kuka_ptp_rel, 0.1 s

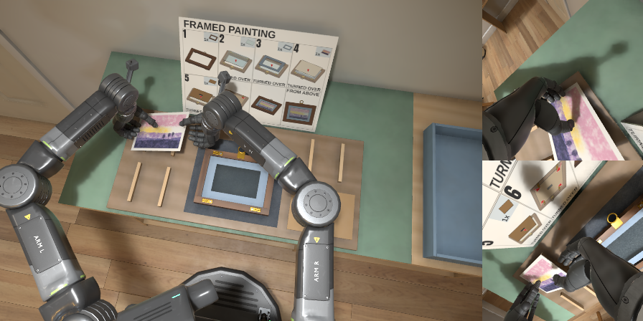R joints 106 -1 -91 54 -74 71 -39, 597 162 88, 0 87 -50, 9 -50 -86, 27, tips 15 23 124, 21 65 126, 4 67 125, -13 65 122, -27 75 110. L joints 113 43 -105 74 92 -92 120, 597 306 46, 1 -46 -89, 1 -89 46, 55, tips 15 -11 124, 21 -81 125, 4 -81 125, -13 -82 121, -27 -84 109. Torso joints 178. Base. Camera 199 -82 1012, 33 8 -94, 18 -98 -2

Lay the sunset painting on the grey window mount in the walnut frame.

R: PTP_REL {A1 -0.31, A2 -1.06, A3 -0.08, A4 -1.26, A5 -0.10, A6 -0.17, A7 -0.26}
R: GRIP(19.2)
R: SET_thumb({thumb_x 0.0, thumb_y 1.3, thumb_z 0.0})
R: SET_index({index_x 0.0, index_y -1.8, index_z 0.0})
R: SET_middle({middle_x 0.0, middle_y -1.5, middle_z 0.0})
R: SET_ring({ring_x 0.0, ring_y -1.8, ring_z 0.0})
R: SET_little({little_x 0.0, little_y -2.2, little_z 0.0})
L: GRIP(55.8)
